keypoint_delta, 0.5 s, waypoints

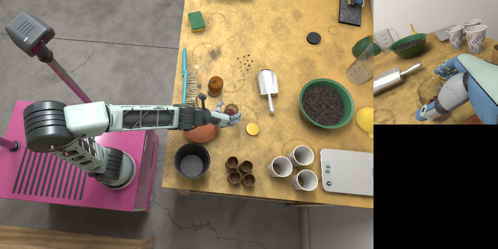R 169 942 372, 50 57 65, 79 0 -61, 72, tips 13 0 105, 18 82 106, 3 86 105, -10 84 102, -24 84 88. Camera 1030, 0 95 31, 100 0 0

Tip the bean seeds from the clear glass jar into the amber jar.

R511537507507500494494500503t500500499i500497499m500494500r500496500l500497502
